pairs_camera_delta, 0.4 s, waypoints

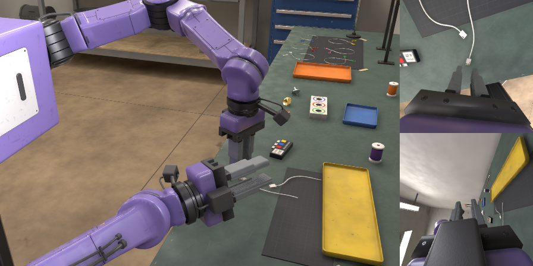R 103 66 713, 89 -32 32, 20 92 34, 23. L 89 62 927, 0 89 47, -71 33 -62, 23. Camera 1381, 0 -88 -47

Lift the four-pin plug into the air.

R: position x=+0 y=+0 z=+0 rotation rx=-0.1 ry=+0.2 rz=+0.1 | L: position x=+1 y=+9 z=+3 rotation rx=+0.0 ry=+2.2 rz=+1.1 grip=-6
